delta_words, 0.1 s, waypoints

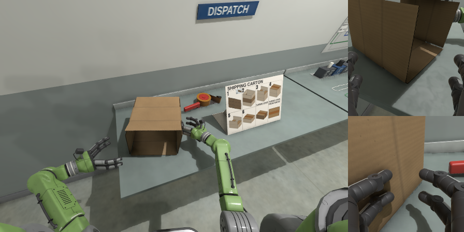R 63 613 541, -62 16 76, 78 13 61, 36, tips 18 -26 146, 18 26 146, -18 26 146, -18 -26 146. L -294 596 344, 76 22 62, 64 -4 -77, 126, tips 18 74 147, 18 -74 147, -18 -74 147, -18 74 147. Base. Camera 702, 0 72 70, 100 0 0

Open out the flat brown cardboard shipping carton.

R near 1 tipaway 0 close 1t500500500i500500501m500499500r500500500 L left 23 down 3 away 29 tipaway 1 ccw 10 tipright 1i500500500m500500500 B500500500
